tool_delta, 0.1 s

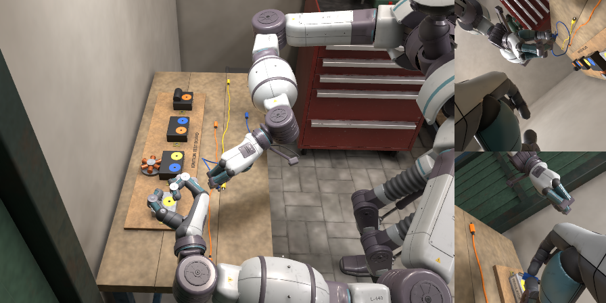R -31 862 784, -61 79 -1, -56 -44 -70, 0, tips 25 43 133, 28 68 136, 9 56 78. L -144 708 643, -73 -18 66, -67 1 -74, 10, tips 24 -36 133, 26 -80 135, 8 -54 93. Base. Camera 972, 1 68 73, 100 -1 0

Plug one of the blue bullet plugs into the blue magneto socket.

R470496503494491486500t501506498i501496498m500500501 L504492505501499500501t500500501i500500500m499500500 B500500500
